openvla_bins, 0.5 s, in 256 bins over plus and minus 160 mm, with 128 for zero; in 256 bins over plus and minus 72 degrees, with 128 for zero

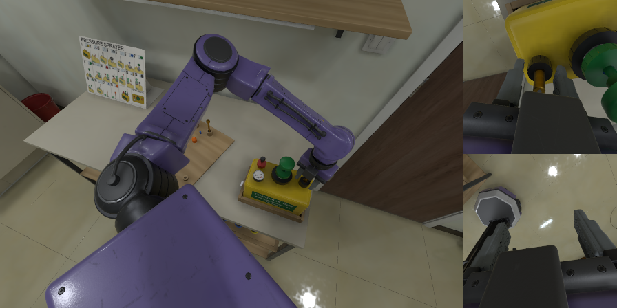R 652 365 95, 0 56 83, 67 62 -42, 94. L 250 87 630, 0 55 83, -70 -60 40, 44. Base. Head 48 56. Camera 748, 0 -56 -83

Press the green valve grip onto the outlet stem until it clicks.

128 128 128 128 128 128 255 128 127 125 128 117 110 120 128 128 128 128 128
